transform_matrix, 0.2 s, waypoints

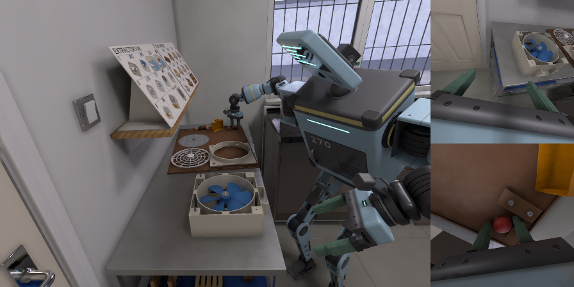R 54 -764 20, 0 0 -100, 26 -97 0, 46. L 550 258 219, 47 -61 -64, -79 -61 1, 110. Base. Camera 910 456 606, -44 -79 -43, -86 51 -6
right matrix: 0.966 0.257 0.001 0.054 0.257 -0.966 0.000 -0.764 0.001 0.000 -1.000 0.020; gripper: 0.046
left matrix: 0.398 -0.789 0.469 0.550 -0.501 -0.615 -0.609 0.258 0.768 0.008 -0.640 0.219; gripper: 0.110
base: 0.000 0.000 0.000

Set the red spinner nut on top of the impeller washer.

right matrix: 0.967 0.255 0.015 0.054 0.255 -0.967 0.002 -0.764 0.015 0.002 -1.000 0.020; gripper: 0.029
left matrix: 0.398 -0.789 0.468 0.550 -0.500 -0.614 -0.611 0.259 0.769 0.009 -0.639 0.219
